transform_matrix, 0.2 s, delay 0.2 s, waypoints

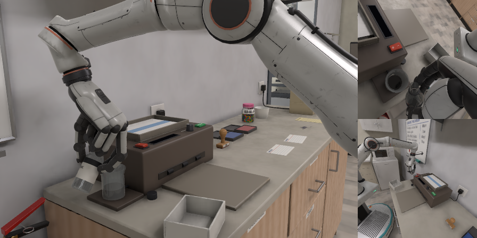R 495 480 134, 10 32 -94, -28 -90 -33, 37, tips 21 36 176, 34 95 178, 8 94 178, -14 61 80, -31 60 73. Camera -271 380 394, 97 -14 -21, -15 -99 -2
matrix: 0.953 -0.285 0.101 0.495 -0.302 -0.900 0.315 0.480 0.001 -0.331 -0.944 0.134; gripper: 0.037; thumb: 0.021 0.036 0.176; index: 0.034 0.095 0.178; middle: 0.008 0.094 0.178; ring: -0.014 0.061 0.080; little: -0.031 0.060 0.073

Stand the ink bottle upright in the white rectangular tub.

matrix: 0.933 -0.149 0.327 0.429 -0.199 -0.972 0.123 0.380 0.300 -0.180 -0.937 0.156; gripper: 0.022; thumb: 0.023 0.055 0.172; index: 0.033 0.084 0.175; middle: 0.008 0.084 0.174; little: -0.030 0.059 0.073
